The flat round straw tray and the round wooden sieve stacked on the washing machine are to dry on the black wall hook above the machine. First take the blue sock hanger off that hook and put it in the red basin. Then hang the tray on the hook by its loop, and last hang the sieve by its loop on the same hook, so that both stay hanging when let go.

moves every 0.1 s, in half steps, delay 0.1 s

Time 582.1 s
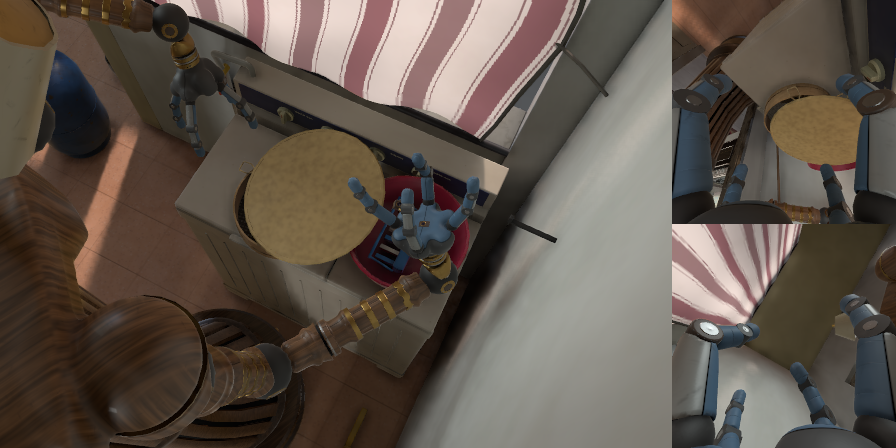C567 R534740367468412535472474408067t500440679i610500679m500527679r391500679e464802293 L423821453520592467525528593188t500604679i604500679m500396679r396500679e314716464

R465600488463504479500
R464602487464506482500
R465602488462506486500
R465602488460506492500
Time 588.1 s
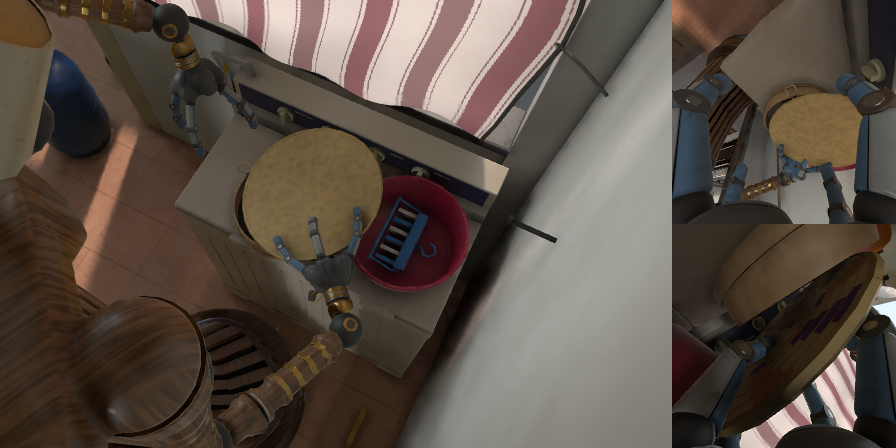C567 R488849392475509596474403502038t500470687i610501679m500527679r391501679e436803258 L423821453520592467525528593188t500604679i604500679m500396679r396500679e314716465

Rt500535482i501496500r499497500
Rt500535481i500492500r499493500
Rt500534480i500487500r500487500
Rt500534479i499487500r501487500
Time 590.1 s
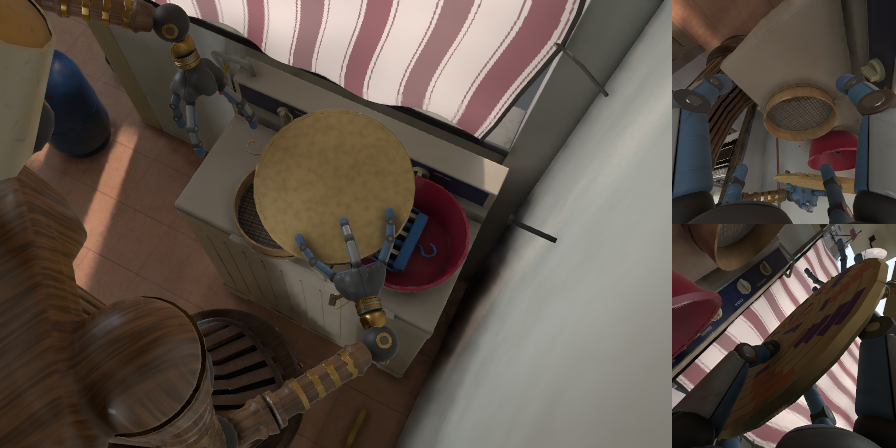C567 R505823381473494596494401492029t500478684i610505678m500527679r390505678e440804261 L424821453520592467525528593188t500604679i604500679m500396679r396500679e314716465

R574454492523498531500
R566456492522500533500
R559456492520500532500
R555458492521498530500
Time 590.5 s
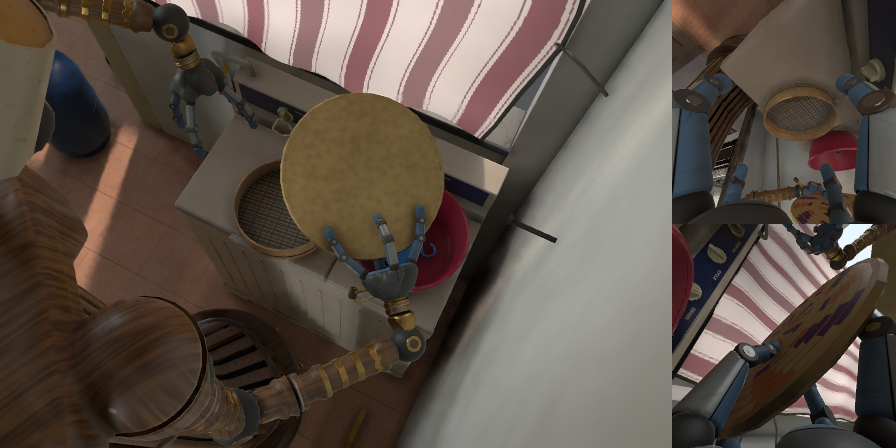C567 R525811380476470592521405475029t500478684i610505678m500527679r390505678e449805273 L424821453520592467525528593188t500604679i604500679m500396679r396500679e314716465

R549462490524498529500
R542464489524498529500
R533466485522498528500
R525470483522498528500
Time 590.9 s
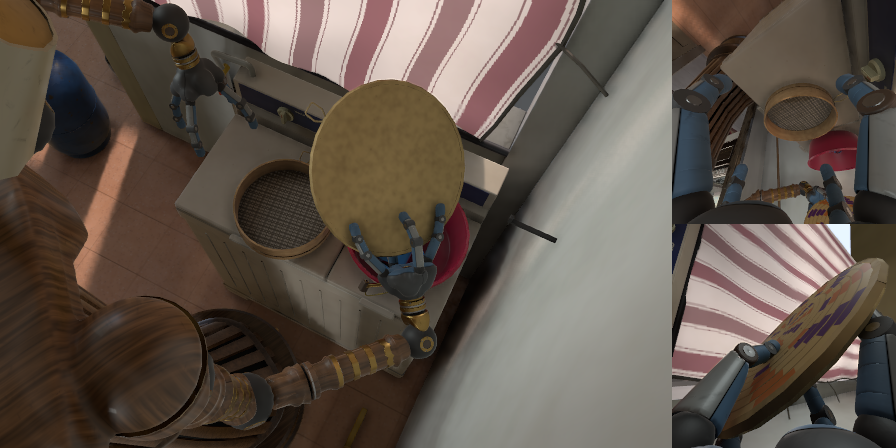C567 R535803378482454587540416463029t500478684i610505678m500527679r390505678e456804280 L423821453520592467525528593188t500604679i604500679m500396679r396500679e314716464

R515476479525496528500
R507480478528496527500
R498486473528494527500
R492492467528494527500
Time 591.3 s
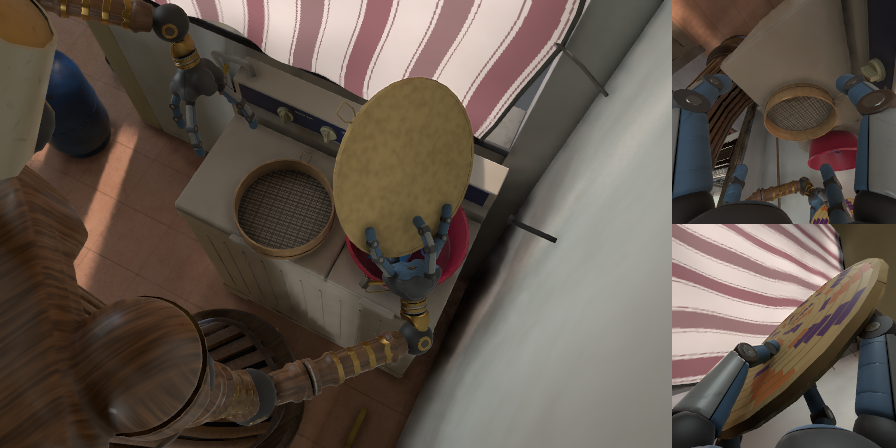C567 R540796374493435575559436450029t500479684i610505678m500527679r390505678e456804281 L423821453520592467525528593188t500604679i604500679m500396679r396500679e314716464

R488498467526492526500
R486502465526490526500
R488504467525490525500
R493506470525490525500
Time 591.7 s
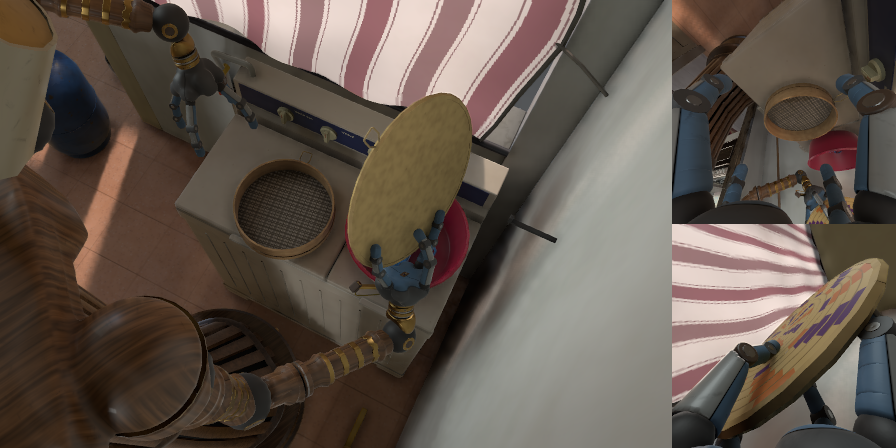C567 R539795366504421561573460445029t500479684i610505678m500527679r390506678e453804279 L423821453520592467525528593188t500604679i604500679m500396679r396500679e314716465

R501506475522490525500
R510504476521490527500
R520502479518490528500
R525500483516490527500
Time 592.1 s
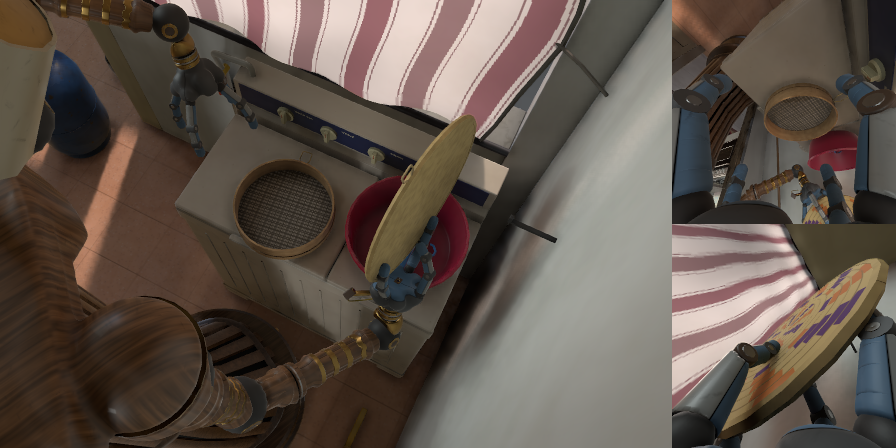C567 R539796361514415551582482446029t500479684i610505678m500527679r389506678e452804278 L423821453520592467525528593188t500604679i604500679m500396679r396500679e314716465

R526498485516492524500
R522496488513494520500
R517496492508496514500
R511498493505496508500
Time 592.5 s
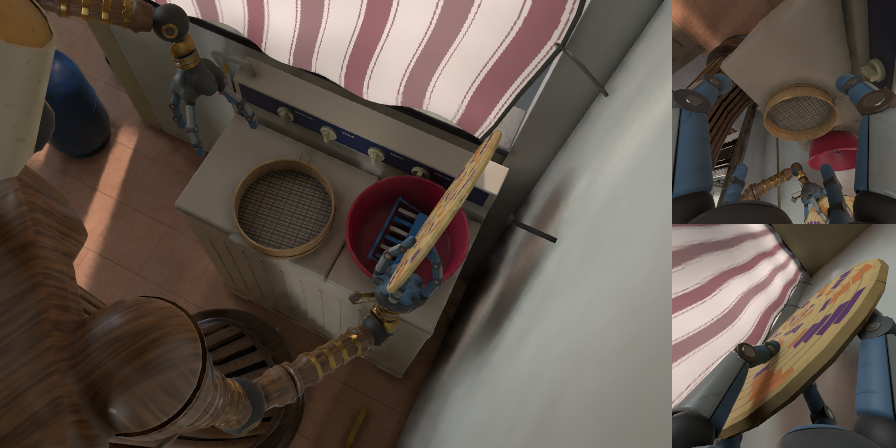C567 R546797357529414541587507452028t500479684i610505678m500527679r389506678e451804277 L424821453520592467525528593188t500604679i604500679m500396679r396500679e314716465

hold
R502498497
hold
hold
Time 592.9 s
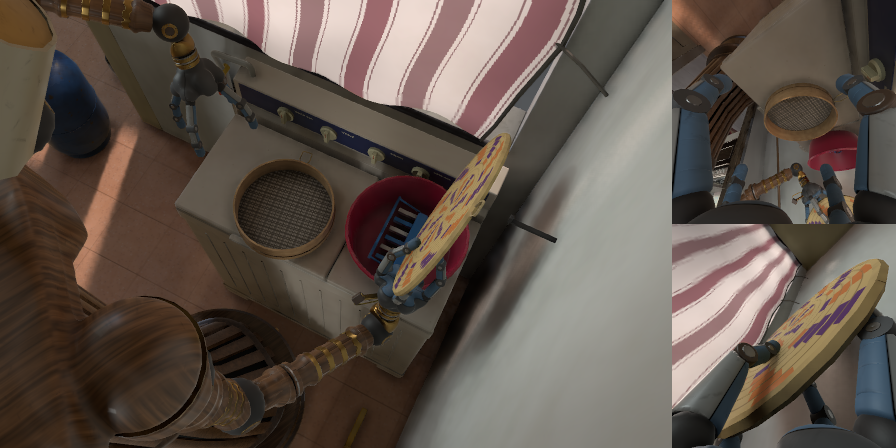C567 R547797357532414540588511454028t500479684i610505678m500527679r389506678e451804277 L423821453520592467525528593188t500604679i604500679m500396679r396500679e314716465

R502496497502502501500 L504500498501506498500t500497500i497500500m500502500r502500500
R507496497 L508504498502512497500t500492500i491500500m500507500r508500500
R517496496503500502500 L514508497503522492500t500488500i488500500m500511500r511500500
R522498495502500504500 L521510497504532490500i488500500m500510500r511500500e524520510
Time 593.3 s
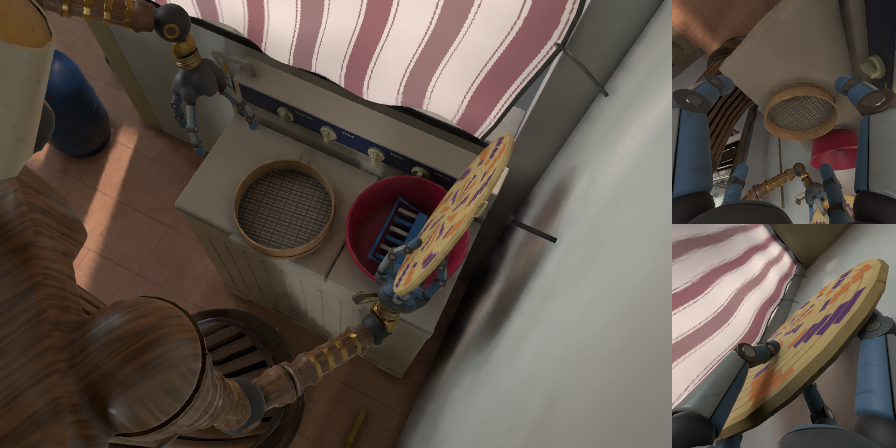C567 R548796357533414540588511453028t500479684i610505678m500527679r389506678e451804277 L424822453520592466530527592182t500600679i600500679m500399679r399500679e315716465

R524498492502500504500 L528512496504540486500t500494499i488500500m500510499r511500499
R522496488 L532514494505546484500t500496499i488500500m500510499r511500499
R523496486 L529514492506550483500t500495500i488500500m500511500r511500500
R521498485 L528514489506552483500t500493500i488500500m500512500r513500500
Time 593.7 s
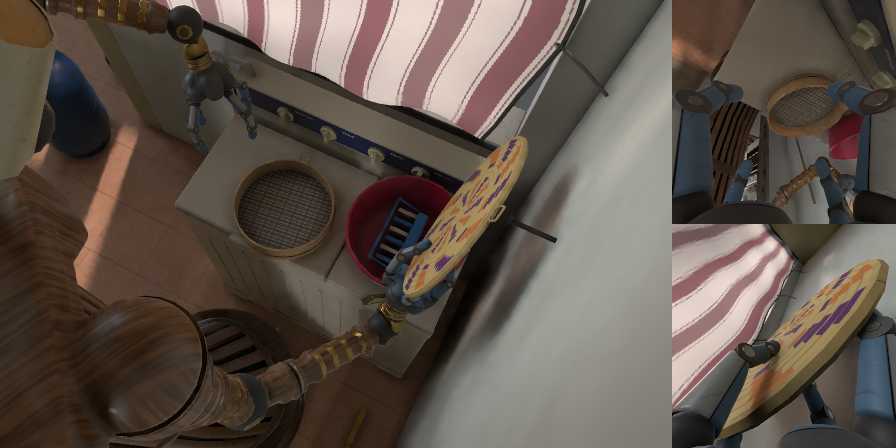C567 R553796356535415539587514453028t500479684i610505678m500527679r389506678e453804279 L429825453519591463554521581160t500590679i587500679m500411679r412500679e322720468

R520498487 L526512485509552482500t500492500i488500500m500513500r513500500
R521498485 L522512483509552482500t500491500i488500500m500512500r512500500
R521496485 L521512482509552482500t500491500i488500500m500512500r512500500
R519496484 L522514483511554483500t500491500i488500500m500512500r512500500e536516511
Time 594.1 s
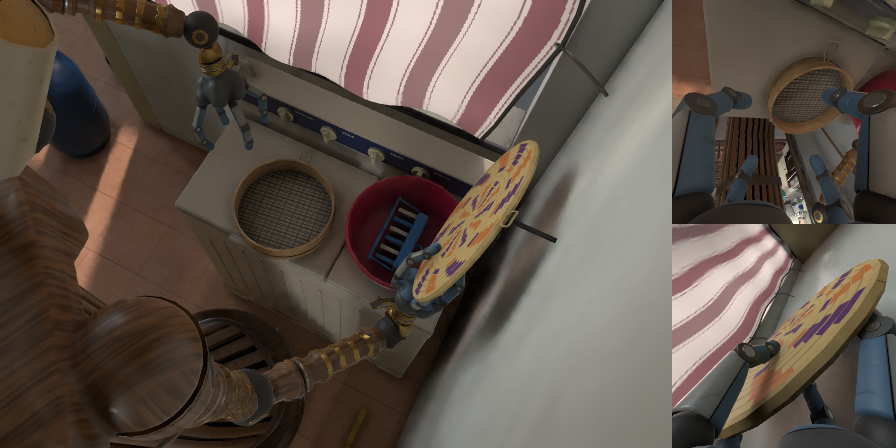C567 R558796353535415539587514453028t500479684i610505678m500527679r389506678e455804282 L436828451515591461587507550134t500581679i570500679m500427679r428500679e329723471

R517498477499500502500 L526520485512554481500t500491500i488500500m500512500r512500500
R512498470493500503500 L530526490512552481500t500490500i488500500m500512500r512500500
R504496460490500505500 L531530496512550484500t500488500i488500500m500512500r512500500
R500494451490500505500 L532536501513550487500t500488500i488500500m500512500r512500500
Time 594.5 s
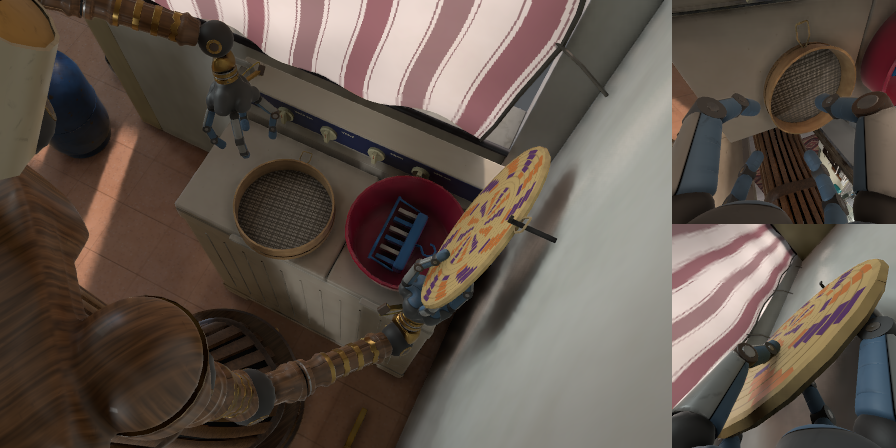C567 R562796349536416541587514453028t500479684i610505678m500527679r389506678e455804281 L442833448512592463599491510109t500569679i556500679m500441679r442500679e337726473

R497494448489500507500 L536540506513550487500t500488500i495500500m500511500r505500500
R497494451487500506500 L540544511513550487500t500488500i495500500m500505500r505500500
R497494451487500506500 L538542514511542486500t500488500i498500500m500504500r504500500
R499494452489500507500 L532534513509534489500t500497499i493500498m500506498r507500498
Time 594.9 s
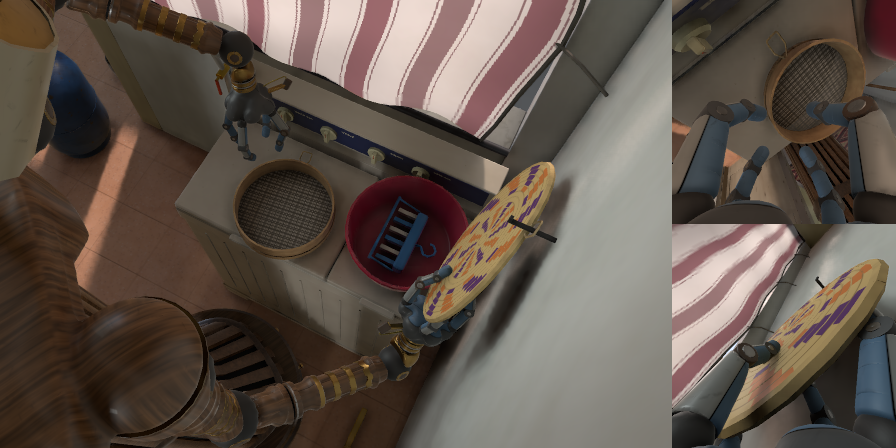C567 R562796339540423549586514452028t500479684i610506678m500527679r389506678e447805270 L450843450508594467594482471081t500554679i547500679m500453679r452500679e351729476

R496496457490500505500 L521522508507524493500t500489496i480500493m500521493r521500493
R495500466492500502500 L512514503505514496500t500497500i501500500m500501500r500500501
R496506476496502502500 L504506500504506498500t500491499i492500498m500508498r508500498
R496510483497502501500 Lt500502503i511500504m500489504r490500504
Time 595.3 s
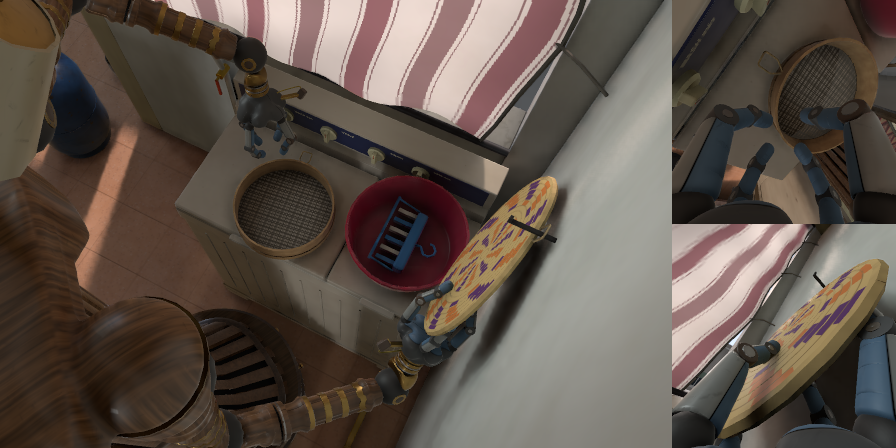C567 R562795331543429556586513451028t500479684i610506678m500527679r389506678e440804262 L455849453507595470585478452058t500543677i534500675m500466675r466500675e358732477

R496508491 Lt500502501i507500502r493500502
R497506493500500500500
hold
hold
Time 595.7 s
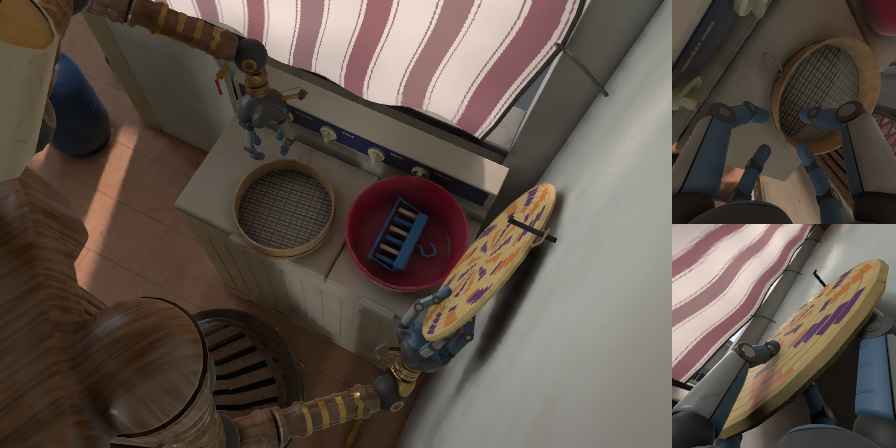C567 R561798329544431557585513450028t500479684i610506678m500527679r389506678e439804261 L455849453507595470585478451068t500544679i543500678m500457679r458500679e358732477

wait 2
Rt500496498i499492501r501492501
Rt500490499i499487501r502487501
Rt500489499i498487502r503487502
Rt500490498i498488501r504488501
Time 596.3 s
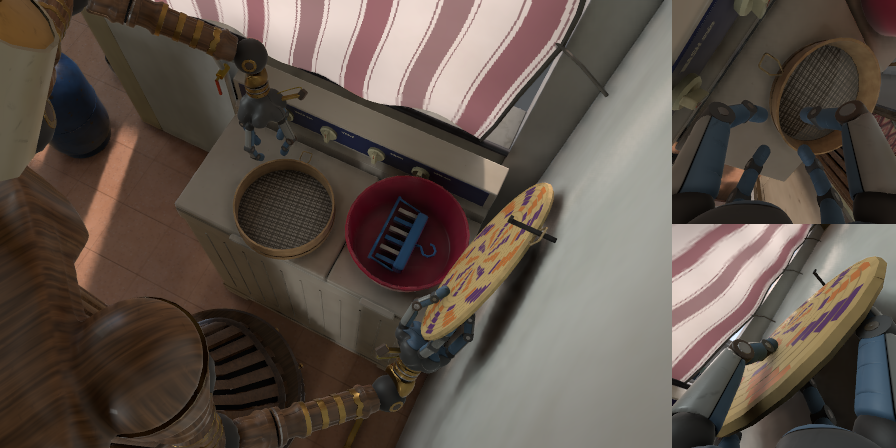C567 R561798329545431557585513450036t500471684i610500679m500527679r389500678e439804261 L455849453507595471585478451070t500545679i544500679m500455679r456500679e358732477

Rt500490497i498494501r504495502
Rt500490497i498502501r505503502
Rt500490496i499512499r504512501
R500500496t500488496i500511499r501513499
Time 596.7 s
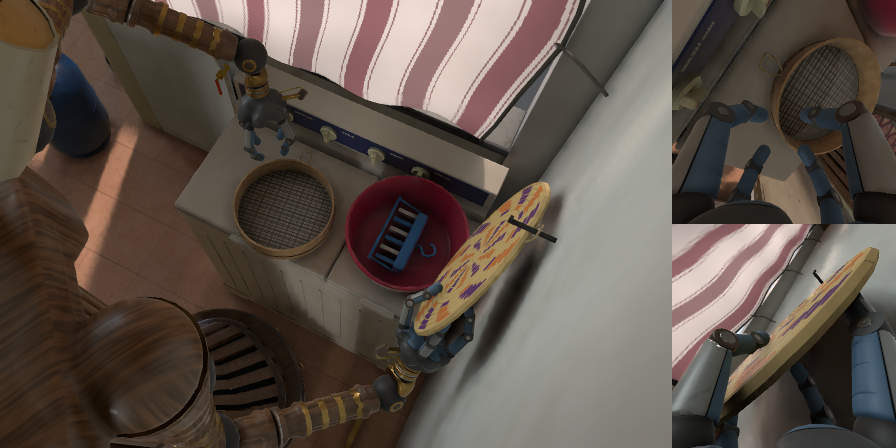C567 R561798329544431557585513450049t500458682i609490679m500527679r391491679e439804261 L455849453507595471585478451070t500545679i544500679m500455679r456500679e358732477

Rt500482499i501505499r497513498
Rt500479501i502500500r493507497
Rr494499498
Rr496492499
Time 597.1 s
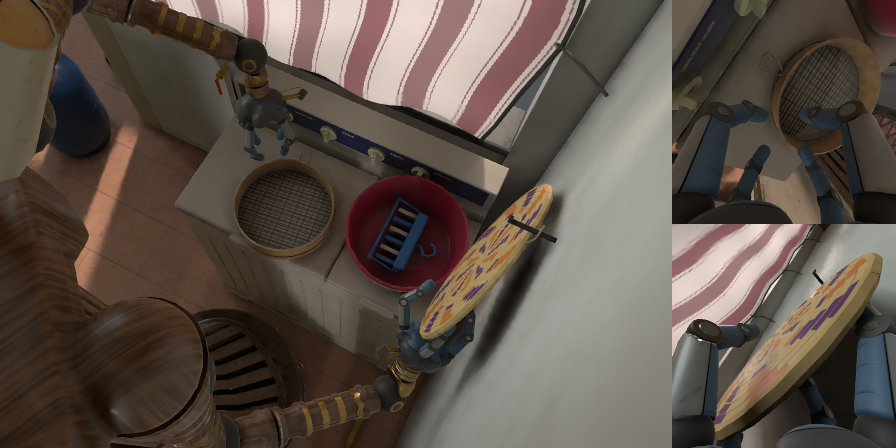C567 R561798329544431557585513450071t500437680i609501679m500527679r392508679e439804261 L455849453507595471585478451070t500545679i544500679m500455679r456500679e358732477

Ri500499500r500492501
R495504492r501495501 L500502496
R491510487r502498501 L500508496e503514495
R487520480 L501520494
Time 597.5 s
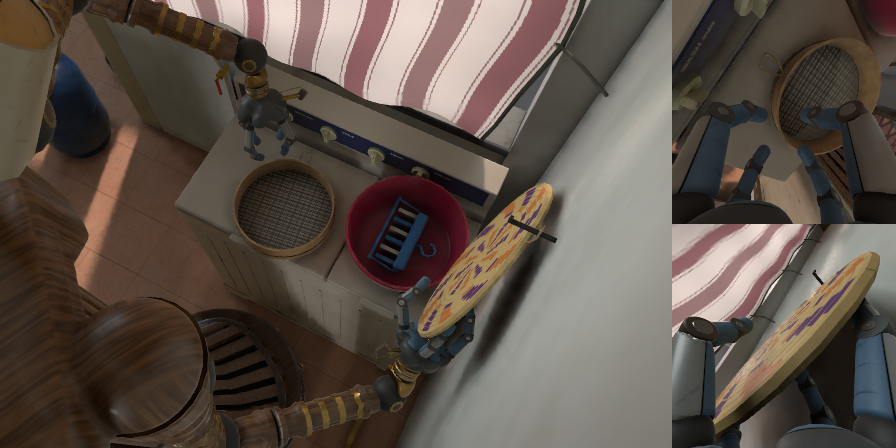C567 R561798329544431557585513450078t500429680i610500679m500527679r389501679e439804261 L455849453507595470585478451070t500545679i544500679m500455679r456500679e358732477

R481528474 L500530493
R475534468 L501536491500500500500
R475538465 L501540491
R475538465500498500500 L501540491
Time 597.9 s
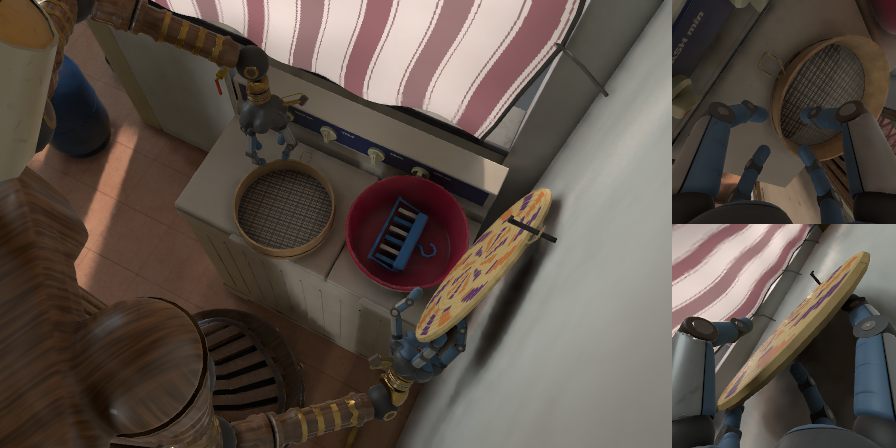C567 R557804324544431557585513450078t500429680i610500679m500527679r390501679e437803259 L455856452507595470585478452070t500545679i544500679m500455679r456500679e360737475

R475536465 L501536494
R475536465 L501532494
R475538465500500500500t500502500 L499530497
R471536470t500506499 L499528494
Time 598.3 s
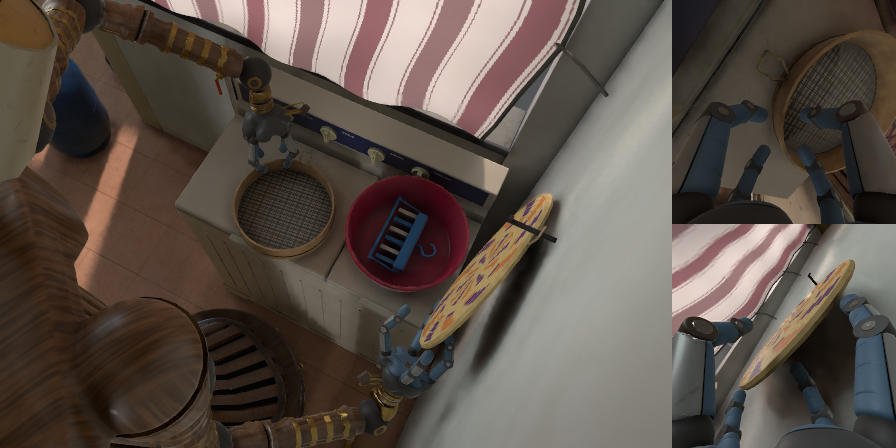C567 R552813317544431557586514450078t500429680i610500679m500527679r390500679e436803257 L456864451507595470585478451070t500545679i544500679m500455679r456500679e363742473

R465534476t500507499 L499526494
R455528486t500507499 L501524494
R443522497t500505500 L501520494
R436520505 L500514493
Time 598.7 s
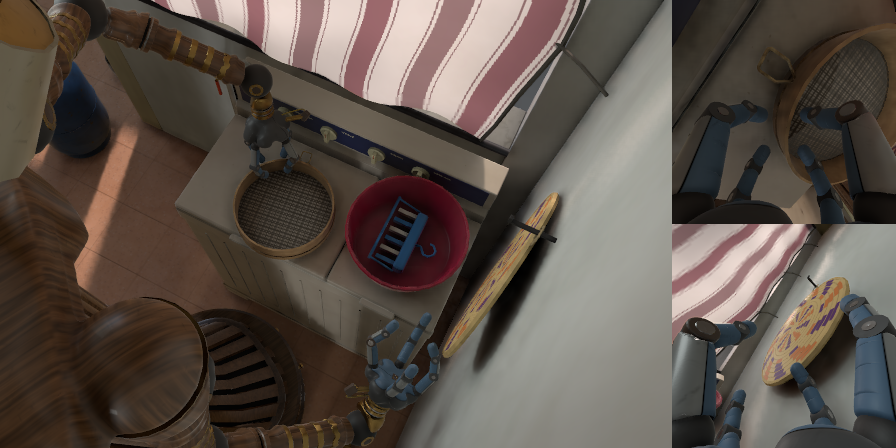C567 R545819312544431558586514450073t500435679i610500679m500527679r390500679e434802255 L456870451507595470585478451070t500545679i544500679m500455679r456500679e365745472

R435518509t500502500 L499508494
R446514507 L499504497
R465508504
R482504503t500501500
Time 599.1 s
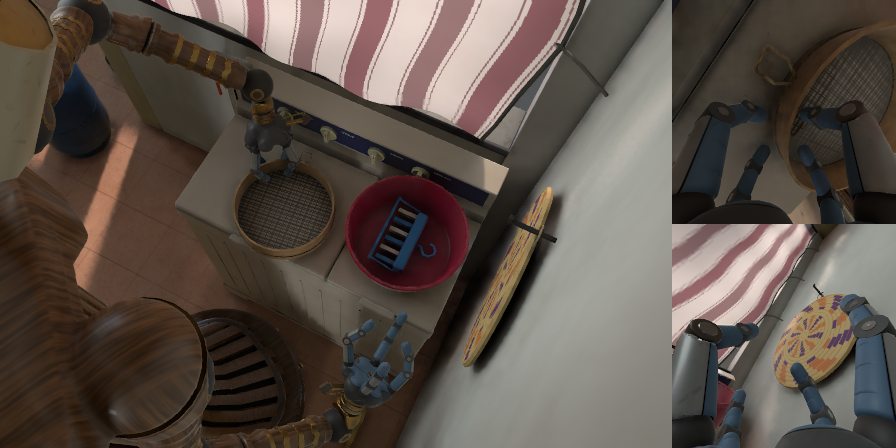C567 R531824314545431557585514450068t500439679i610500679m500527679r390500679e427801251 L456873450507595470585478451070t500545679i544500679m500455679r456500679e365747471

hold
R499500497
hold
hold
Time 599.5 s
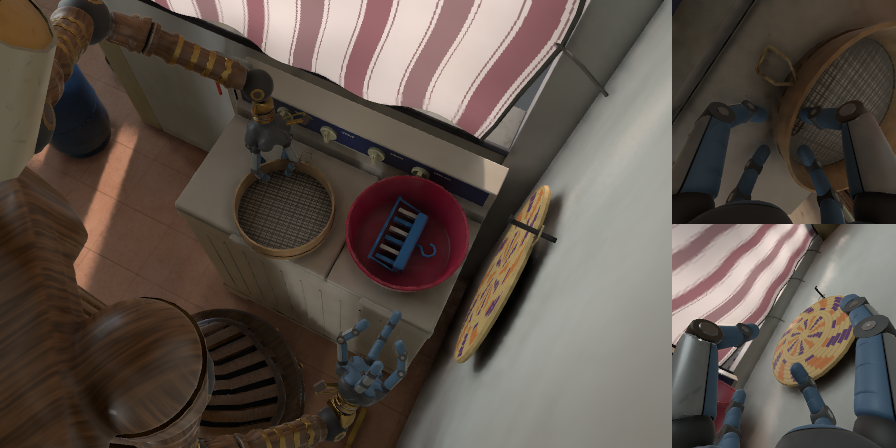C567 R528825314544431557586514450068t500440679i610500679m500527679r390500679e427800250 L456874450507595470585478451070t500545679i544500679m500455679r456500679e366747471

Lt500490503i492500501m500508501r508500501
Lt500487501
Lt500486501i491500501m500510500r510500500
Lt500483498i489500499m500512498r512500498
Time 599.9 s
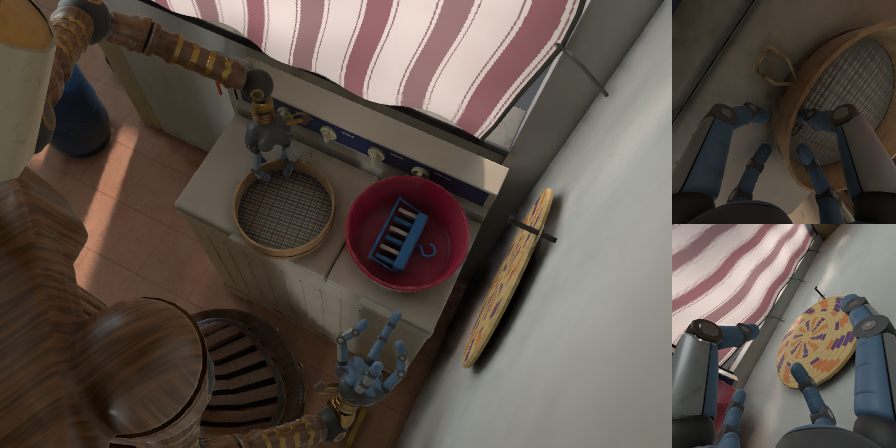C567 R528825314544431558586513450067t500440679i610500679m500527679r390500679e427800250 L456873450507595470585478451058t500537681i540500680m500460680r460500680e365747471

Lt500483497i488500497m500513497r513500497
Lt500481494i487500496m500513496r513500496
Lt500480492i487500496m500513496r513500496
Lt500480491i488500496m500512496r512500496
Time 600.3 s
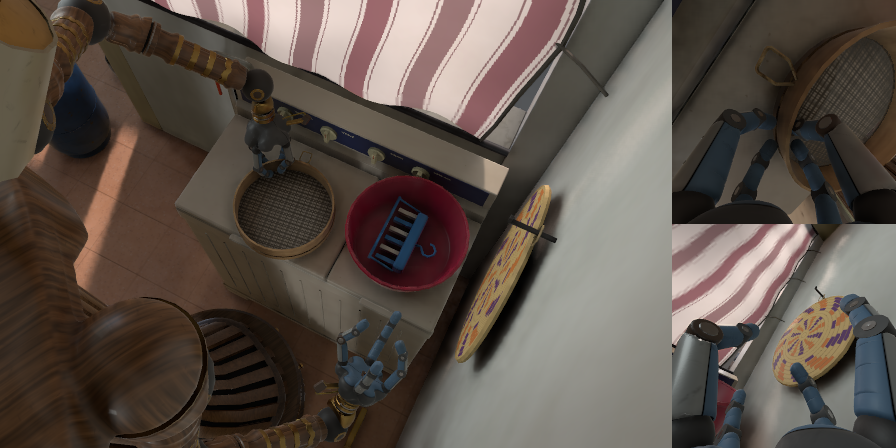C567 R528825314544431558586513450067t500440679i610500679m500527679r390500679e427800250 L456873450507595470585478451023t500516677i527500677m500474677r474500677e365747471

Lt500482492i488500496m500512496r512500496
Lt500483492i487503495m499513495r512500495
Lt500482491i488505495r512500495
Lt500481489i489507495m498511495r513501494
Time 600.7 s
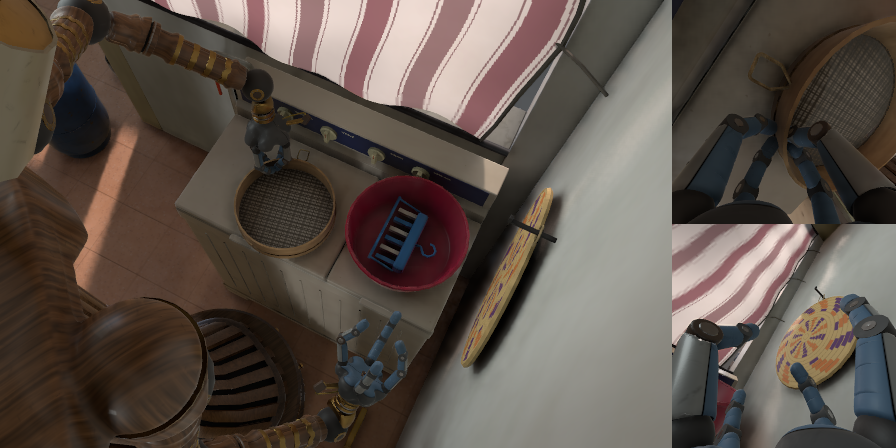C567 R528825314544431558586513450067t500440679i610500679m500527679r390500679e427800250 L456873450507595471585479451008t500506675i522496677m502479677r485499674e366746471

Lm497511494r513501493
Lt500482488i489509495r514502492
Lm496511494r514502491
hold
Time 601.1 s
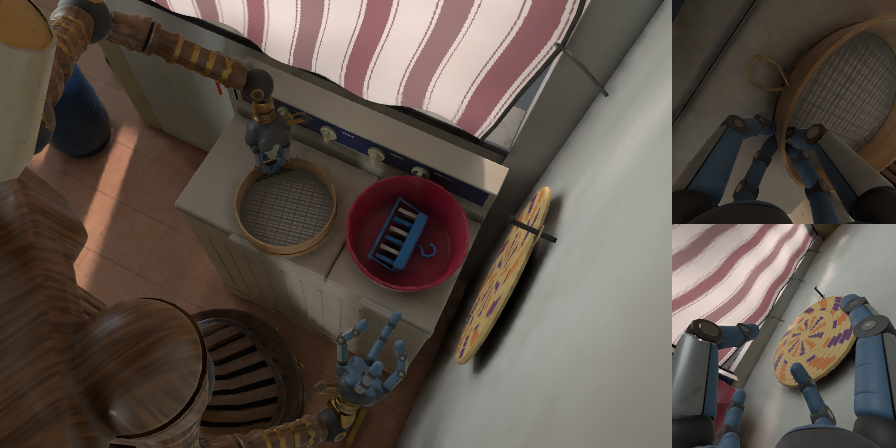C567 R528825314544431558586513450067t500440679i610500679m500527679r390500679e427800250 L456873450507595471585479451006t500504676i522494677m502478678r487497675e366746471

hold
hold
hold
hold
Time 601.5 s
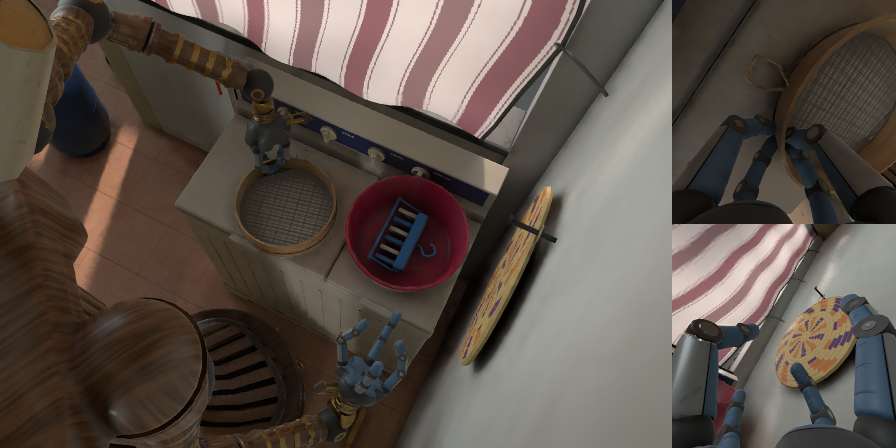C567 R528825314544431558586513450067t500440679i610500679m500527679r390500679e427800250 L456873450507595471585479451006t500503676i522494677m502478678r487497674e366746471

hold
hold
hold
hold
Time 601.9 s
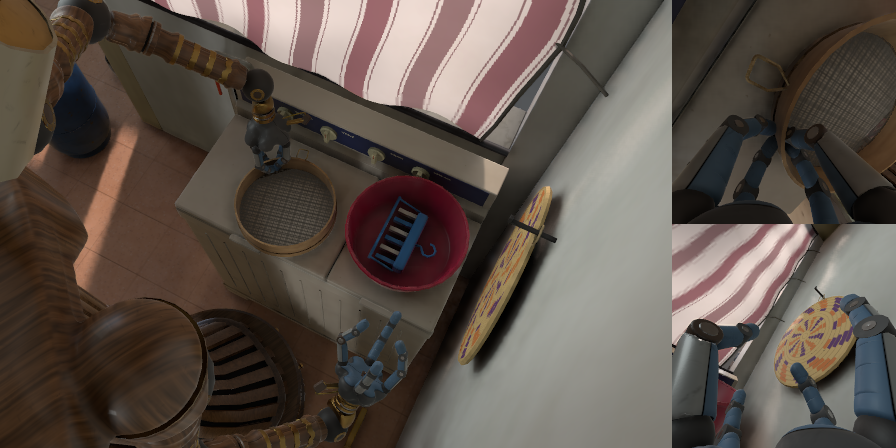C567 R528825314544431558586513450067t500440679i610500679m500527679r390500679e427800250 L456873450507595471585479451006t500503676i522494677m502478678r487497674e366746471

hold
hold
hold
hold
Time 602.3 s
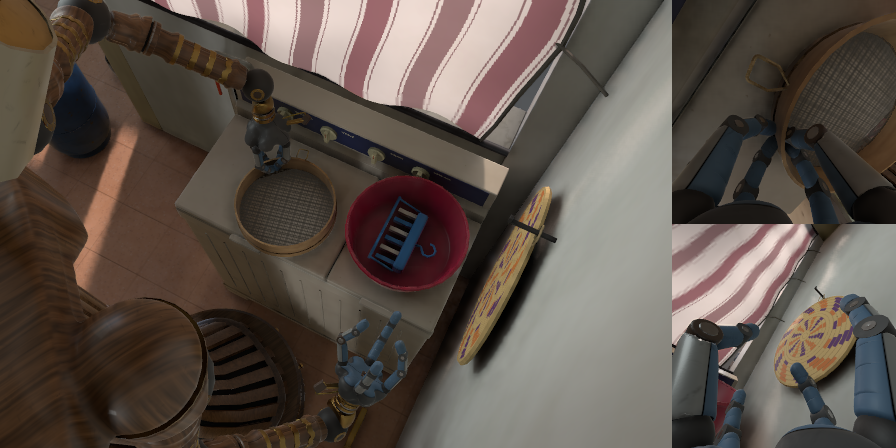C567 R528825314544431558586513450067t500440679i610500679m500527679r390500679e427800250 L456873450507595471585479451006t500503676i522494677m502478678r487497674e366746471

L498496496
L498488496e492502497
L498474499
L497462498
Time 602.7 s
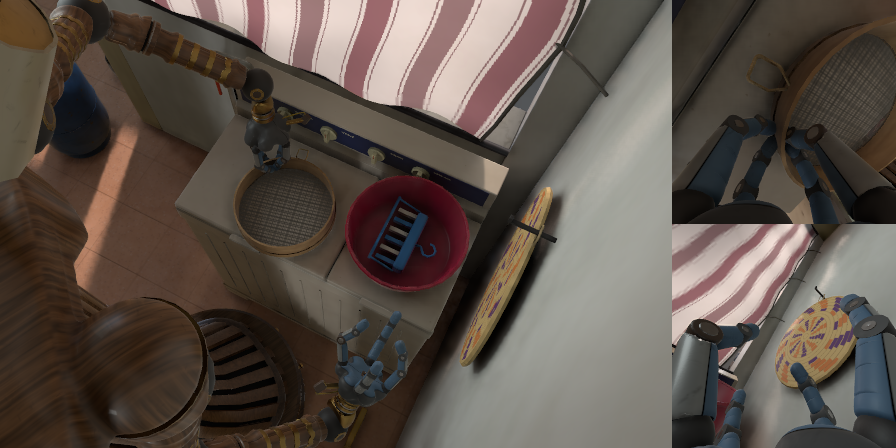C567 R528825314544431558586513450067t500440679i610500679m500527679r390500679e427800250 L456872450507595471585479451006t500503676i522494678m502478678r487497674e365746471

L498448496
L501438491498504496500
L506428487499508494500
L508424479500514493500
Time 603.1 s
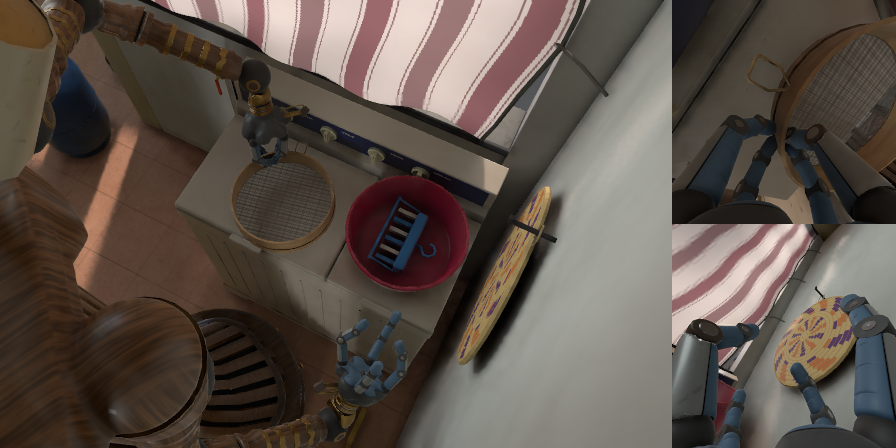C567 R528825314544431558586513450067t500440679i610500679m500527679r390500679e427800250 L456864450508595471584478451006t500503676i522494678m502478678r487497674e361740474

L515420469499520487500e484468511
L523416460499522483500e483474508
L526416455499524483500e489472510
L527416453500526481500
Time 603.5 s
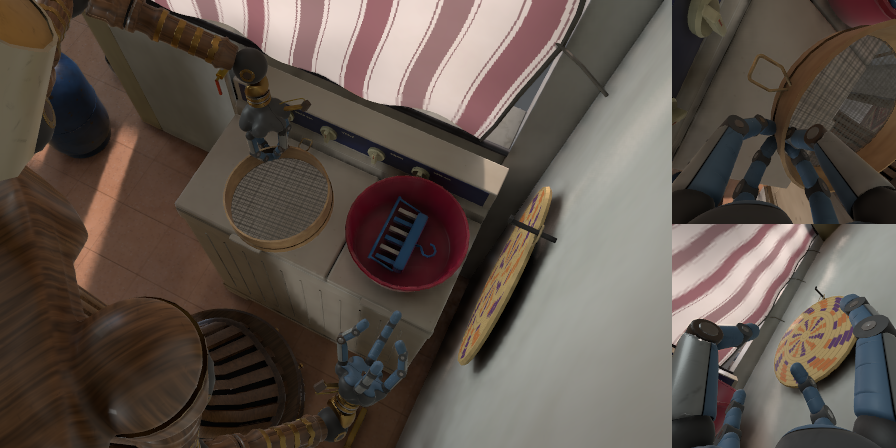C567 R528825315544431558586513450067t500440679i610500679m500527679r390500679e427800250 L459845444513595471574471439006t500503676i522494678m502478678r487497674e358732477

L532420452498526480500
L538426451498526480500
L542428451499524478500
L544428452499522478500
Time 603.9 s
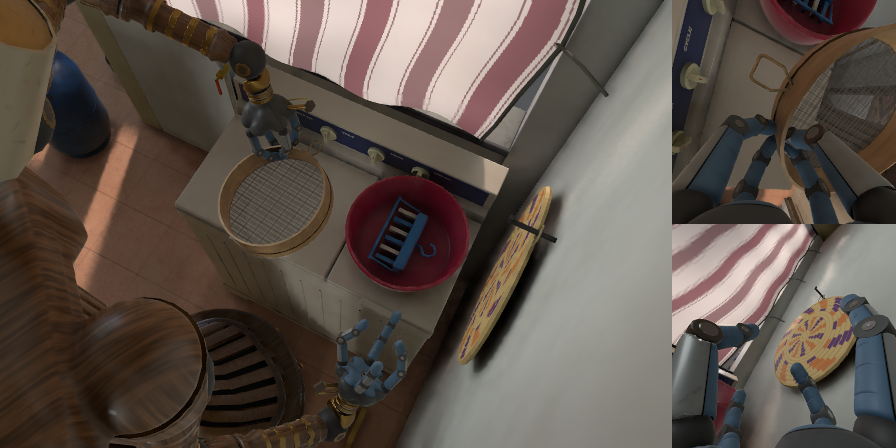C567 R528825314544431558586513450067t500440679i610500679m500527679r390500679e427800250 L467827434520593468556463426006t500503676i521495678m503477678r487497674e358726479

L545430450498520477500
L547432451498518477500e512504500
L549436452500518477500
L553438453500516477500
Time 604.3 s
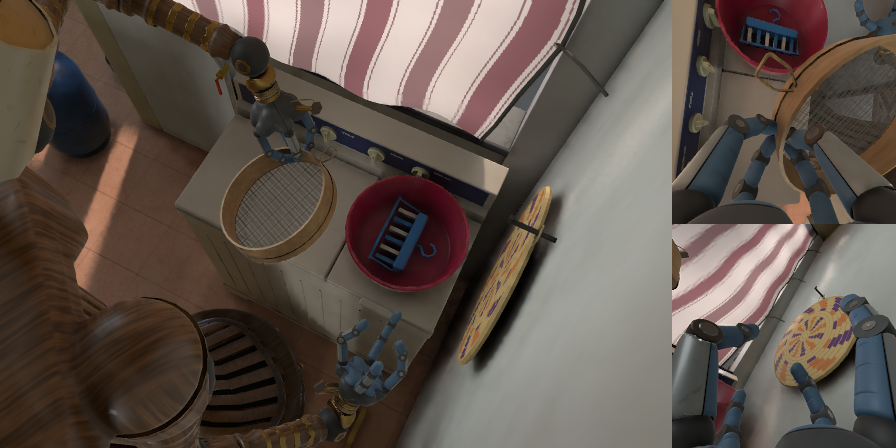C567 R528825314544431558586513450067t500440679i610500679m500527679r390500679e427800250 L478812424530589465536455418006t500503676i521496678m504477678r487497674e360723480

L556440455500514477500
L557442453501514475500
L561444455501512475500
L561444455503510473500
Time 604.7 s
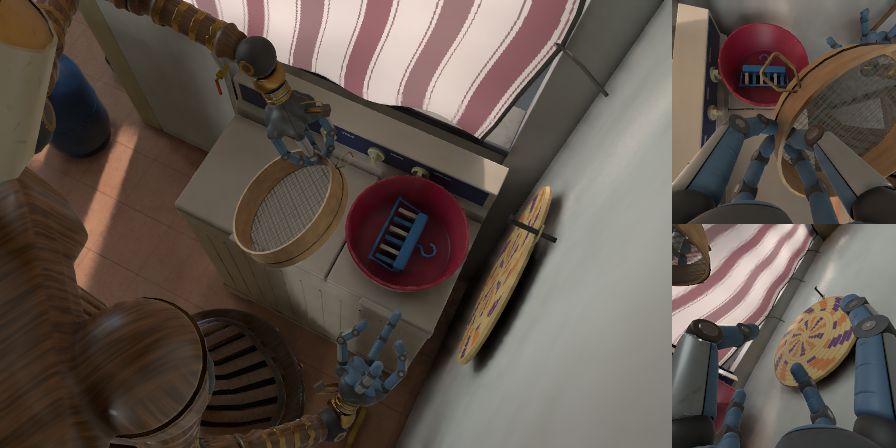C567 R528825314544431558586514450067t500440679i610500679m500527679r390500679e427800250 L489800415540584463520453414007t500503676i521497677m505477678r487497674e367724480

L561446455503510473500
L561446458504510474500
L563446459504508474500
L566446459505508473500
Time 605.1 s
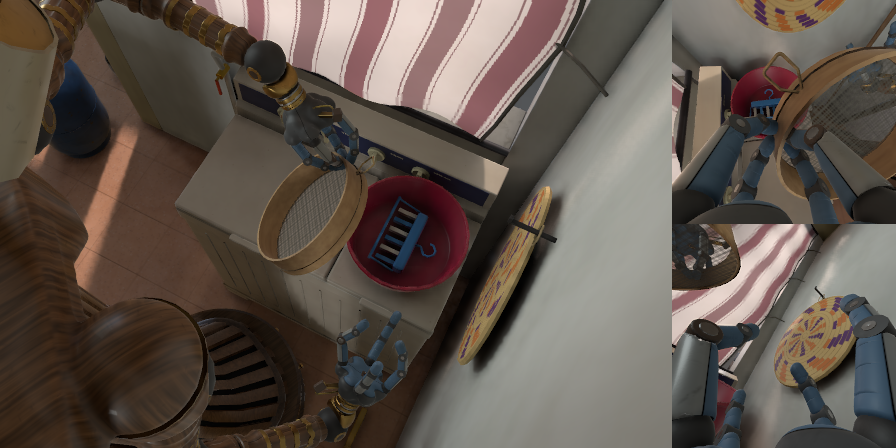C567 R528825314544431557586514450067t500440679i610500679m500527679r390500679e427800250 L505787405554575462501454411007t500503676i521497677m505477678r487496674e375726480

L567448457506508471500
L569446458506508471500
L570444456507508469500
L571446455507510469500
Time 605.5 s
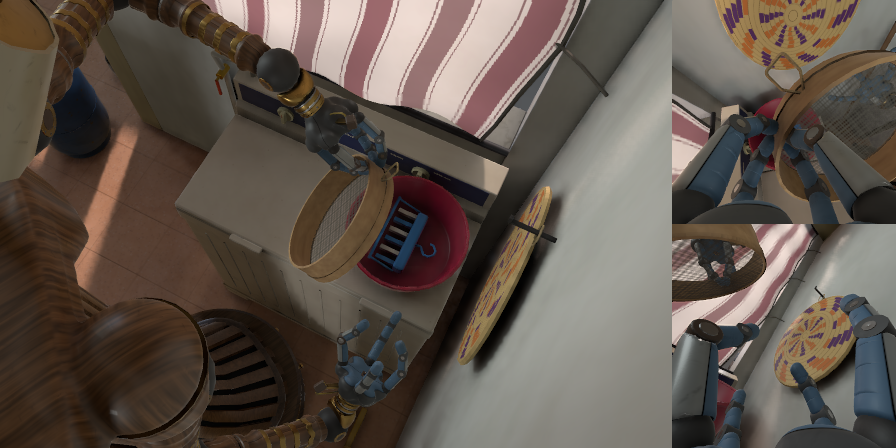C567 R528825314544431557586514450067t500440679i610500679m500527679r390500679e427800250 L521775396566564461486460409006t500502676i520498677m506477678r487496674e386730478

L570442456507510469500
L569440458507510469500
L566440459507510466500
L566440459507510466500
